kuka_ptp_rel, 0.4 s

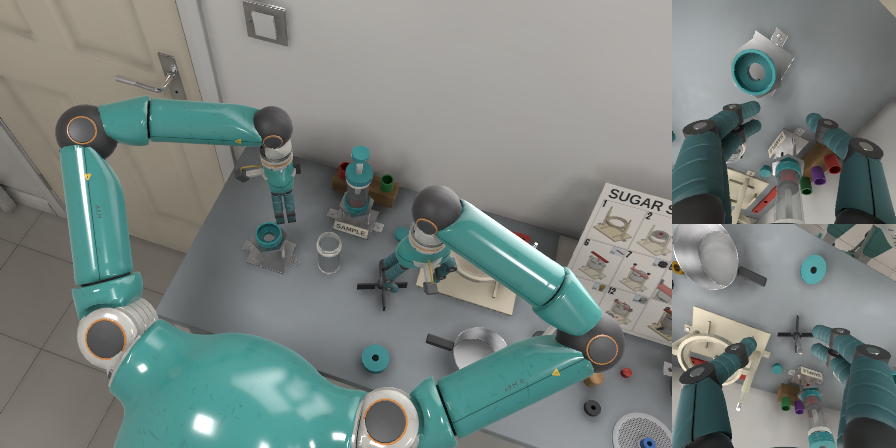R joints 122 81 -51 125 124 -107 -36, 360 -200 1047, 0 1 -100, -43 90 0, 61, tips 0 -40 145, 12 39 146, -12 39 147. L joints 152 62 -106 105 -57 78 93, 468 103 986, 0 -2 -100, 88 47 -1, 50, tips 0 34 145, 12 -34 147, -12 -34 146. Torso joints 371. Base. Camera -115 -205 1977, 49 16 -86, 33 -94 1

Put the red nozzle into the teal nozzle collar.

R: PTP_REL {A1 -0.06, A2 0.06, A3 0.01, A4 0.06, A5 0.00, A6 0.04, A7 -0.02}
L: PTP_REL {A1 -5.74, A2 -12.07, A3 -3.36, A4 -27.31, A5 3.70, A6 -0.89, A7 16.84}
L: GRIP(38.7)
L: SET_thumb({thumb_x 0.0, thumb_y -8.6, thumb_z -0.3})
L: SET_index({index_x 0.0, index_y 8.5, index_z -0.2})
L: SET_middle({middle_x 0.0, middle_y 8.8, middle_z -0.4})
